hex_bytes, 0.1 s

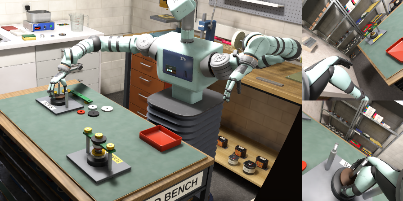R -390 705 1618, 16 97 -20, -74 -1 -67, 48, tips 13 9 104, 20 69 105, 5 70 105. L 333 485 1225, 0 100 0, 65 0 76, 81, tips 13 10 103, 18 -89 104, 3 -90 105. Camera 767, 3 40 92, 100 -7 0

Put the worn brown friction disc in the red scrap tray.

800800800800800800971800800800800800800800800800800800800800800800000800800800800800800800800800
